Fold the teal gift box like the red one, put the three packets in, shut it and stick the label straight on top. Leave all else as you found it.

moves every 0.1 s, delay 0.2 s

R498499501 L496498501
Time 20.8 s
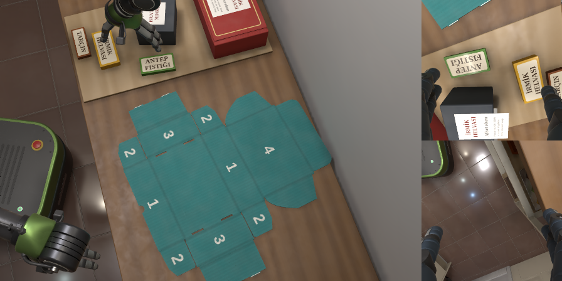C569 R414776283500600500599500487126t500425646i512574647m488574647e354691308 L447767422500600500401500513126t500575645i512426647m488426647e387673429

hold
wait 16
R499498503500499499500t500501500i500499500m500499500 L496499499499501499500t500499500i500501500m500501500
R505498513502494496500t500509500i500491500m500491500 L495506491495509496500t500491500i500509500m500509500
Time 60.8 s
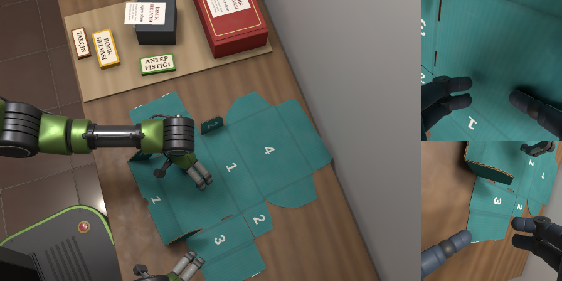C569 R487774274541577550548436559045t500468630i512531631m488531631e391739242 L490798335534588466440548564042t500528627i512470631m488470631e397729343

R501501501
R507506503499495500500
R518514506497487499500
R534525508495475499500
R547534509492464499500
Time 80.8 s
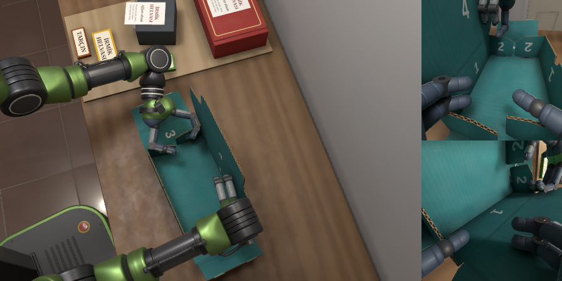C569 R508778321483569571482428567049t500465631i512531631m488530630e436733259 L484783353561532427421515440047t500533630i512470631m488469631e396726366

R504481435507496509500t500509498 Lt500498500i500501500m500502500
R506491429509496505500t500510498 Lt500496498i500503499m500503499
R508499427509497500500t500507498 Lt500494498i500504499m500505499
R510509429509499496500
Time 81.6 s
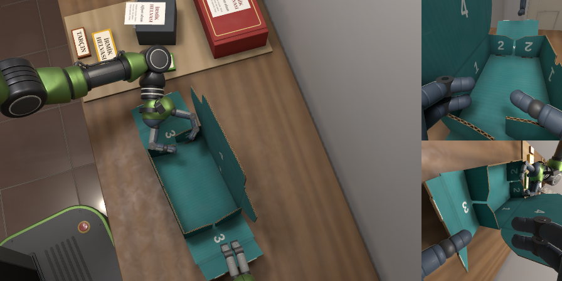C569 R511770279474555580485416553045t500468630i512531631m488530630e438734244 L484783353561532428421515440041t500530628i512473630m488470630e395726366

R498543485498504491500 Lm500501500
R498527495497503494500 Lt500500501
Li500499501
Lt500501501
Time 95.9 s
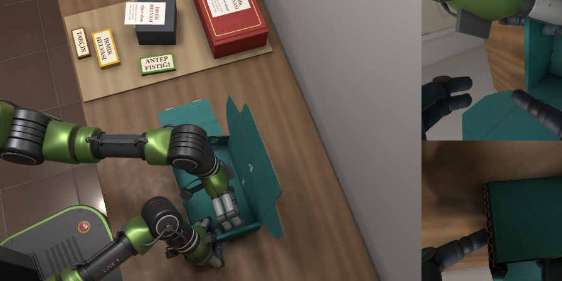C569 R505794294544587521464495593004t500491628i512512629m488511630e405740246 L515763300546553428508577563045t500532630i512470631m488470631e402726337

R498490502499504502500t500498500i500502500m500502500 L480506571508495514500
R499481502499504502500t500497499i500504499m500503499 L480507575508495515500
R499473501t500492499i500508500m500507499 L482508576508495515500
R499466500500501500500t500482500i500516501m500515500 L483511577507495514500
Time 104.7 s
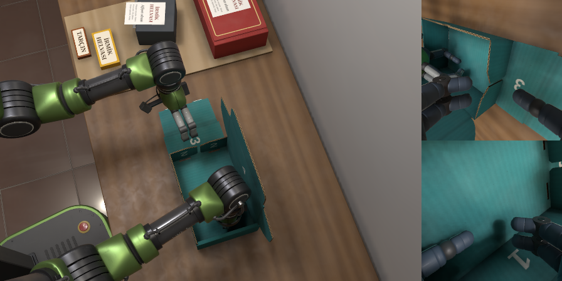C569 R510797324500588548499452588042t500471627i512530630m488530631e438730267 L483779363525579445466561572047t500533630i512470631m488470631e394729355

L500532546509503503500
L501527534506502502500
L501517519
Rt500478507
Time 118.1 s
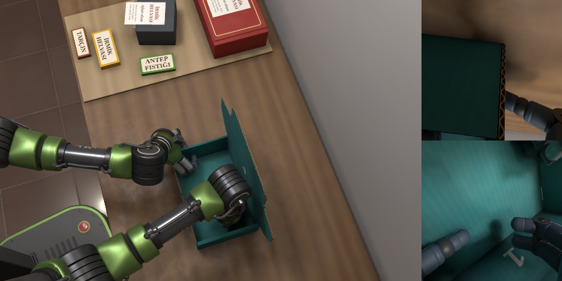C569 R510795326500587549499451587052t500462632i512530630m488530631e437731267 L487796351547588510471505596008t500512626i512487630m488487631e380736339

R482455560522486489500t500514495
R482458564525485490500t500514495 Lt500491496i500510495m500515491
R486468564526486492500t500510497 Lt500494498i500507496m500512492
R491481562525488495500
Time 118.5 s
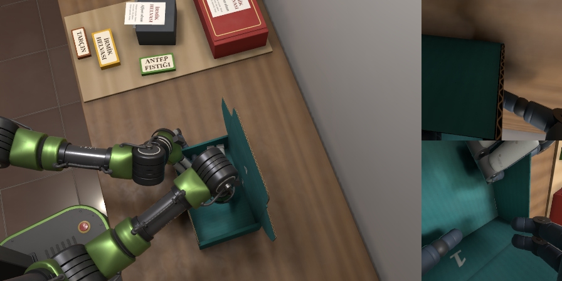C569 R505780342502577563482438576055t500458633i512530630m488530631e432733267 L487795351548587510471505596008t500512626i512487630m488488631e380736339

R495496547519492498500
R498508525511496499500
R499513508
R499513500
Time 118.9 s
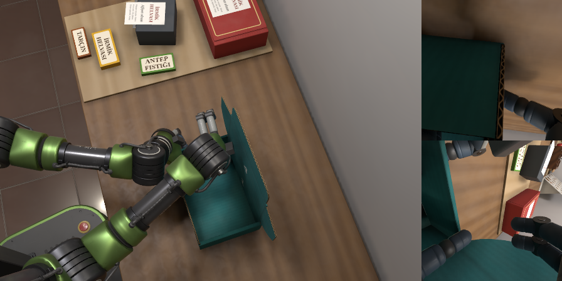C569 R501772362496559581467423554045t500468630i512530630m488530631e432732270 L487796351547587510471505596009t500513626i512487630m488488631e380736339

R499512497
R499513497t500497501 Lt500492496i500508495m500513491
R499515497t500494502 Lt500490495i500510494m500515490
R499517496t500491503 Lt500488493i500511493m500516489
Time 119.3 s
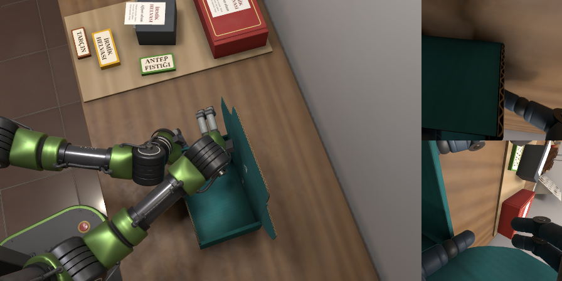C569 R501775366495553584465420549040t500473628i512530630m488530631e433731270 L487796351548587510471505596009t500513627i512487630m488488631e380736339

R499518496t500488505
R498519496t500484506 Lt500487493i500510494m500516489
R498518496t500480508 Lm500515490
Rt500477508
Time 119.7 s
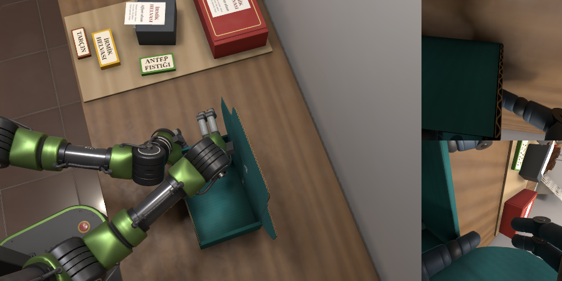C569 R502777365496554584464420549034t500480624i512530630m488530631e433731270 L487796351547587510471505595004t500511626i512490628m488491630e380736339

Rt500473509
Rt500470509
Rt500467509
Rt500465509
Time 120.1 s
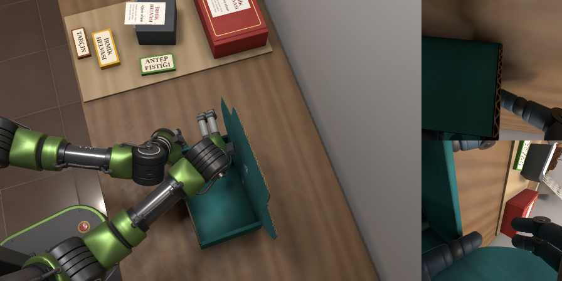C569 R502777365496554584464421550032t500481624i512530630m488530631e433731270 L487796351547587510471505595004t500511626i512490629m488491630e381736339

Rt500464508 Lt500489494i500508495
Rt500464506 L500497499t500493498i500506497m500512491
Rt500464505 Lt500496500i500503498m500510492
Rt500464505 L500496499t500498501i500501499m500508494
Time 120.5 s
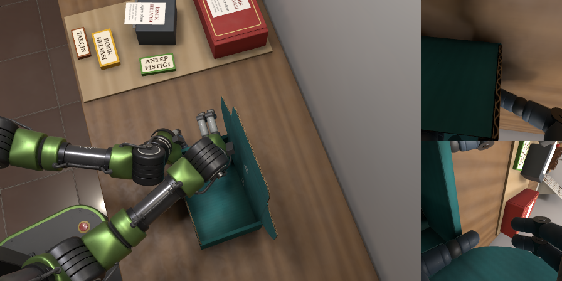C569 R502777365497555584464421550036t500477627i512530630m488530631e433731270 L487796351547587510471505595004t500511626i512490629m488491631e381736339

L500496500t500499500i500500499m500507494
Lt500499500i500499500m500506495
Rt500468504 Li500499501m500505496
Lt500499499i500498501m500503498
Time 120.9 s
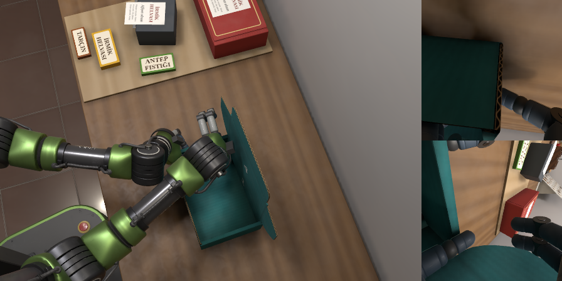C569 R502776365497555584464421550041t500472627i512530630m488530631e433731271 L486795351547587510471505596006t500513629i512490629m488491631e381736339

Lt500499499i500499500m500502499
hold
hold
R494501502502499504500 Lm500501499
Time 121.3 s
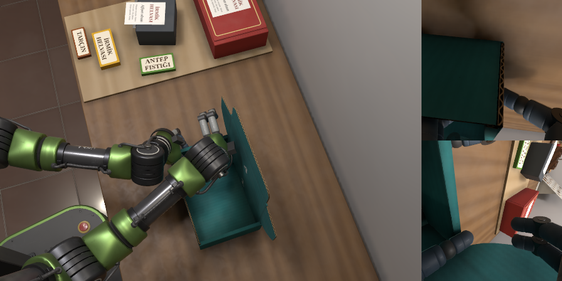C569 R503776365497555584463422550043t500470627i512530630m488530631e433731271 L486795351548587510471505596008t500514630i512488630m488491630e380736339

R493484502501498505500 Lt500499500m500501500
R495477485499500506500 Lt500501500i500499500m500499500
R499480462497504506500t500481501 L500499500t500503500i500498500m500498500
R504487441495507507500t500489498 L499495499500498501500t500504500i500496500m500497500
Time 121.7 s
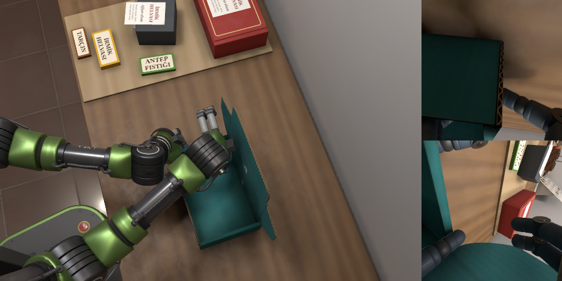C569 R501773365494555583464421550056t500457633i512530630m488530631e433731271 L487795351548587510471505596008t500514630i512488630m488490631e380736339

R507495431494507508500t500509496 L498490498500498502500t500505500i500495500m500496500
R511501427493507509500t500514495 L499481498t500510500i500489501m500487500
R513504426492507509500t500513496 L500473499499499501500t500514500i500485501m500482500
R514505427492507509500 L500467500
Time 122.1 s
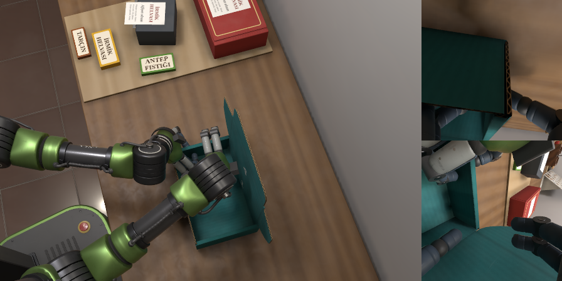C569 R503769346496560580475422557056t500458633i512530630m488530631e431734264 L487793351546588511469505595017t500519630i512484630m488486631e381736339

R514506428492506509500 L497463504
R513507432493505508500 L484461518496500504500
R511509439495505507500 L469462534493500509500
R506513460497503505500 L458474550493500511500
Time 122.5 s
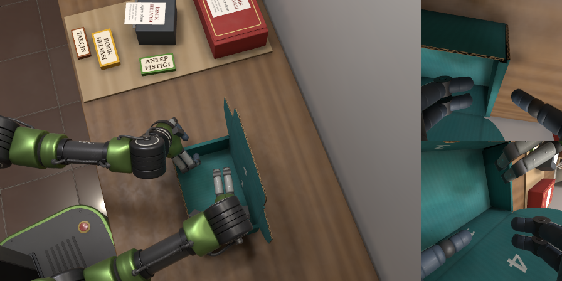C569 R508771320495566575488425565045t500468630i512530630m488530631e430735257 L487781351546588510469506595045t500532630i512470631m488470631e381736339

R502516481 L454489560495500512500
R499517496 L453500566498501511500
R499515501 L453504568499501511500
R498514503 L453505567500501511500
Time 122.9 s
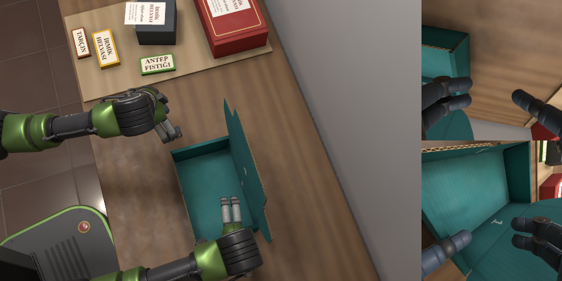C569 R511775307494568573494427568045t500468630i512530630m488530631e431735253 L473773368534594503468509594046t500532630i512470631m488469631e376737343

R498516504 L453506566500501511500
R498517505t500493503 L455506566500501510500
R498517506t500490505 L455507567500501510500
R497516506t500487507 L455508568500501510500
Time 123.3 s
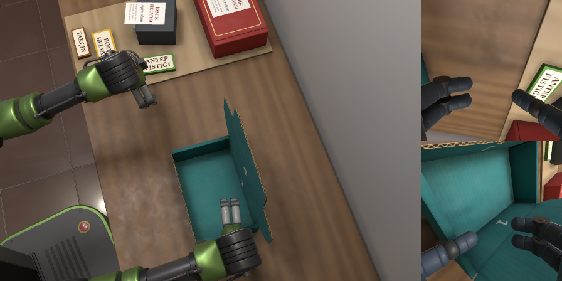C569 R511778306494569572494428569037t500476625i512530630m488530631e431735253 L456775392522598501469506595046t500532630i512470631m488469631e370738348

Rt500484508 L455508568500501510500
Rt500482509 L456508568500501510500
R497514506t500479510 L457507565500501510500
R498510505t500477510 L463505556501501508500
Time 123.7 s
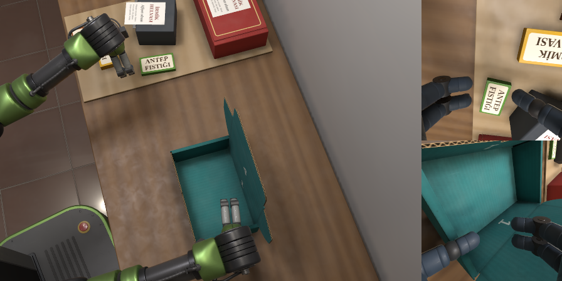C569 R511779306495571570494430571035t500478624i512530630m488530631e431735253 L440777415510599500470503595046t500532630i512470631m488469631e369738352

R498506504t500476510 L472504543501501507500
R498503503t500475509 L484503525
R499500501t500476507 L494501511
R499497500
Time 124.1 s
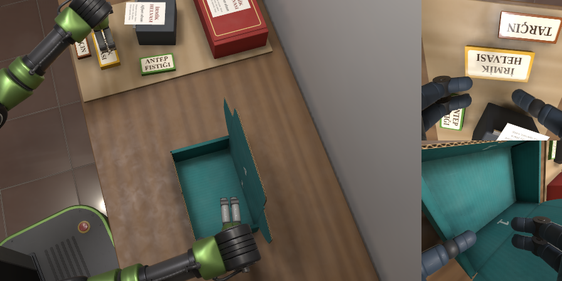C569 R511777307495571570494430571041t500472628i512530630m488530631e432735254 L427779434501600500471501596046t500532630i512470631m488469631e369737358

R499493499504500501500 L501499499
R499488499
R499485495503501499500t500490501
R499489476500506492500t500496499
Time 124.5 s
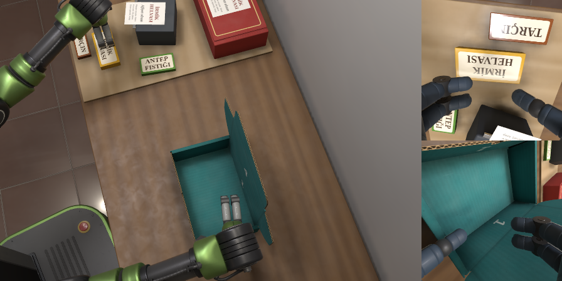C569 R511775308494570571494429570054t500459634i512530630m488530631e432735254 L426779436500600500471500596046t500532630i512470631m488469631e370737360

R499495454496511484500t500509497
R499501439494515479500t500513496
R500503436493516477500t500512496
R500504445494514480500
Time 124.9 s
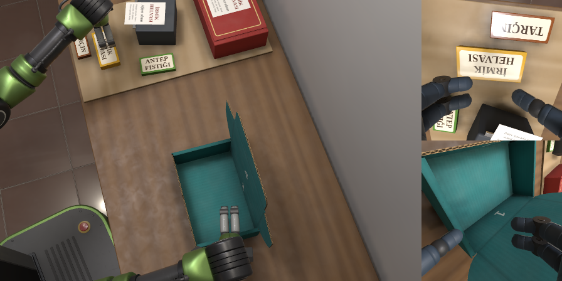C569 R511772298508571570492431572055t500458633i512530630m488530631e426737251 L426779435500600500471500596046t500532630i512470631m488469631e370737359

R501504458495511485500
R501502475497507491500
Rt500501500
hold
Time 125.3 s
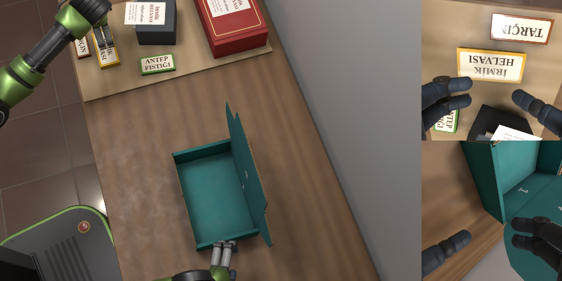C569 R512773279534571561489438578046t500468629i512530630m488530631e409740245 L426779435500600500471500596046t500532630i512470631m488469631e370737359

R499500499
hold
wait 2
L498499499
R499500499 L497499499
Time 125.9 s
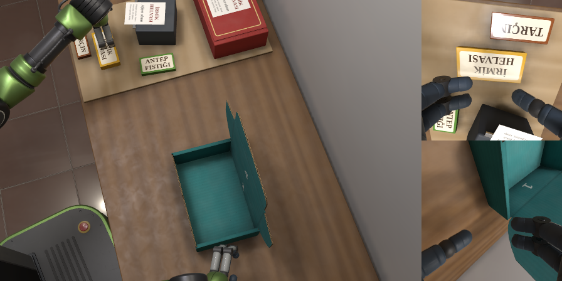C569 R512773278537571560489439578045t500468629i512530630m488530631e406740245 L426779435500600500471500596046t500532630i512470631m488469631e370737359

hold
R499500499
hold
hold
Lt500501501i500499501m500499501
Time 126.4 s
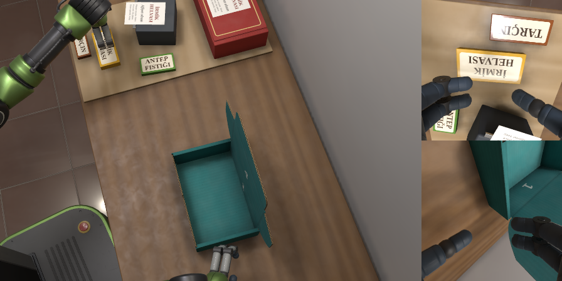C569 R512773277537571560489439578045t500468629i512530630m488530631e406740245 L425779435500600500471500596046t500532630i512470631m488469631e369737359

Lt500509508i500491508m500492508
Lt500524515i500476515m500477515
Lt500533514i500465514m500466514
Lt500531507i500471508m500471508
hold
Lt500509499i500491499m500491499
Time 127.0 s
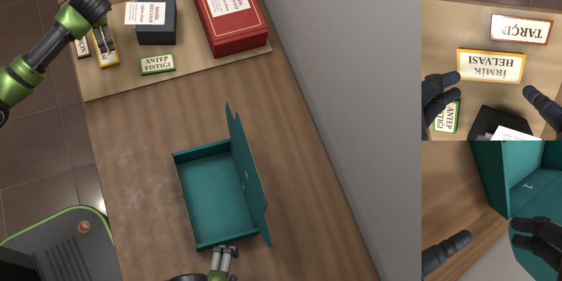C569 R512774278537571560489439578045t500468629i512530630m488530631e406740245 L425779435500600500471500596092t500555644i512446645m488446645e369737359

Li500495499m500495499
Lt500502500
Rt500499501i500501501m500501501
Rt500491508i500509508m500509508
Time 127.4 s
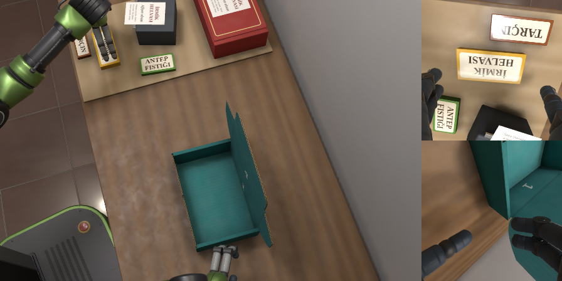C569 R512774277537571560489439578045t500468629i512530630m488530631e406740245 L425779435500600500471500596126t500574645i512428647m488428647e369737359

Rt500476515i500524515m500524515
Rt500467514i500535514m500535514
Rt500468508i500529508m500529508
hold
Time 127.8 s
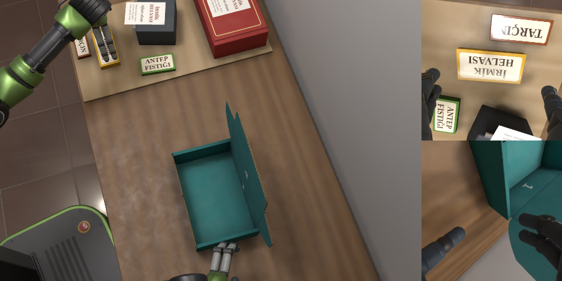C569 R512774277537571560489439578066t500458638i512541639m488541640e406740245 L425779435500600500471500596126t500576645i512426646m488426646e369737359

Rt500490500i500509500m500509500
Rt500497499
hold
L499503499
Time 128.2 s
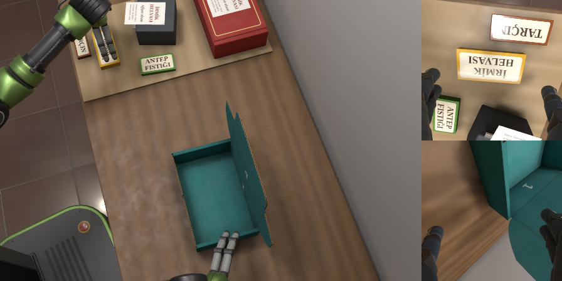C569 R512774278537571560489439578126t500425646i512572647m488573647e406740245 L425779435500600500471500596126t500576645i512426646m488426646e369737359

L500514498
L500526497
L500533497
L500534498499499500500
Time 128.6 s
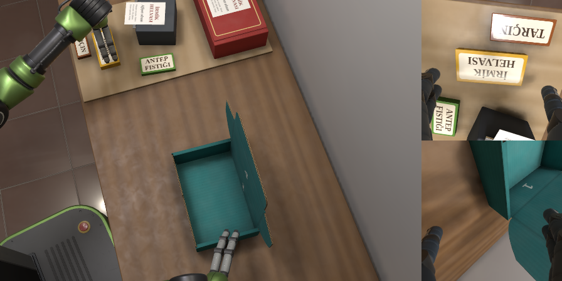C569 R512774277537571560489439578126t500425645i512574647m488574647e406740245 L426782435500600500471500596126t500576645i512426646m488426646e369737359

L500529499
L499520500
L499511500
hold
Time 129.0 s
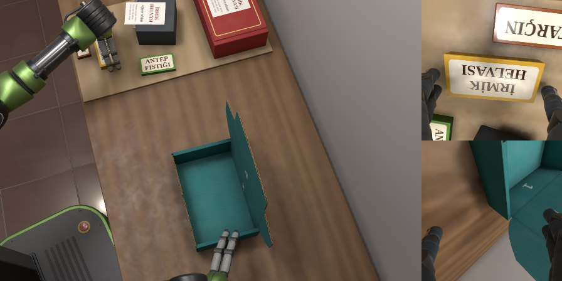C569 R512774277537571560489439578126t500425645i512574647m488574647e406740245 L426792434499600499470501595126t500575645i512426646m488426646e369737358

L499500499
hold
hold
Lt500494500i500506500m500505500
hold
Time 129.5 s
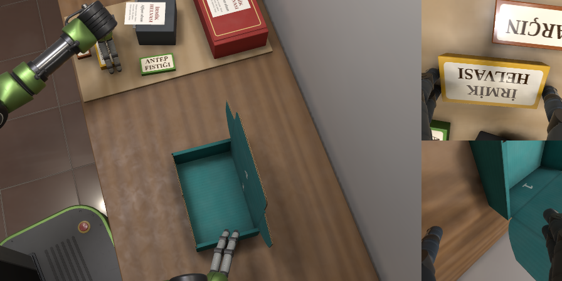C569 R512774277537571560489439578126t500425645i512574647m488574647e406740245 L426795435500600499470500595126t500576645i512426646m488426646e369737358

Li500505500m500505500
Lt500495500i500505500m500505500
Lt500495500i500505500m500505500
Lt500499500i500500501m500502500
Lt500496502i500502501m500502501
Lt500492503i500506502m500505502
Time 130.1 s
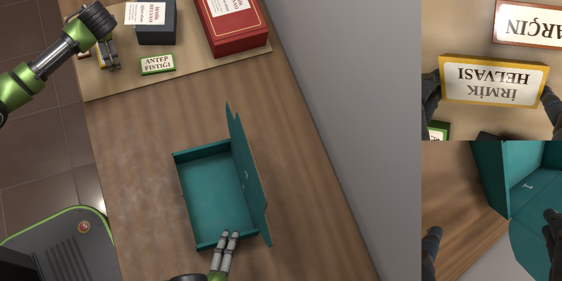C569 R512774278537571560489439578126t500425645i512574647m488574647e406740245 L426795435500600499470501595118t500569645i512434646m488433646e369737358

Lt500489503i500509502m500508502
hold
L501495498t500491502
L505485495499498500500
L516476488498493499500
L536474475495484499500
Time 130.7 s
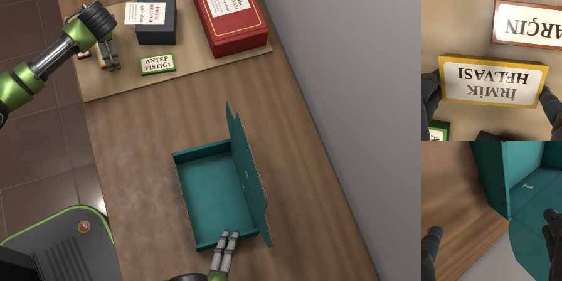C569 R512774277537571560489439578126t500425645i512574647m488574647e406740245 L426795435500600499470500595117t500567646i512434647m488434647e369737358

L554478462492476500500
L566482456490472501500
L571485455489470501500
L573488458487469500500
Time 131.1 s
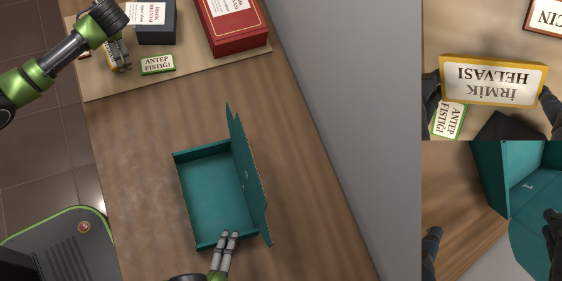C569 R512773278537571560489439578126t500425645i512574647m488574647e406740245 L436787427501600494455505589116t500567646i512434647m488434647e376735361

L574490462486467498500
L575492464486463496500
L568494468486460495500
L552497472487462494500
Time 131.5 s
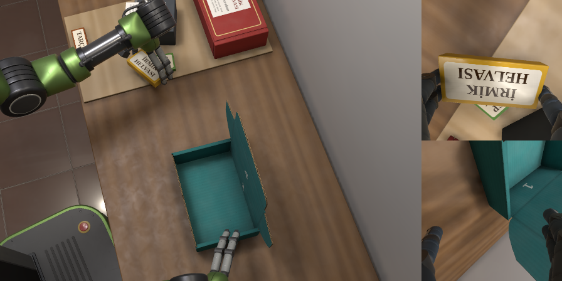C569 R513774278537571560490439578126t500425645i512574647m488574647e406740245 L458784414504599483430515570116t500567646i512434647m488434647e396725368

L535499477489466493500
L525501480491469493500
L519500481491470493500
L513499481490471493500
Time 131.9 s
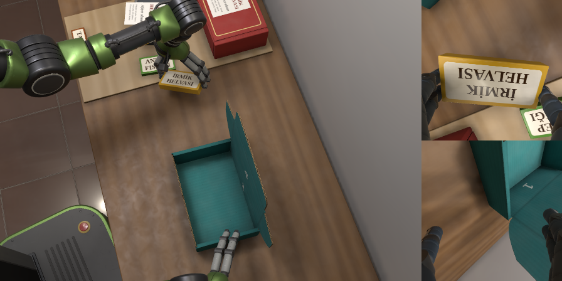C569 R513774277537571560490439578126t500425645i512574647m488574647e406740245 L483783402522594473407529524116t500567646i512434647m488434647e410714372

L506497481488471492500
L502496481488472492500
L500494480488472493500
L497491479489471494500
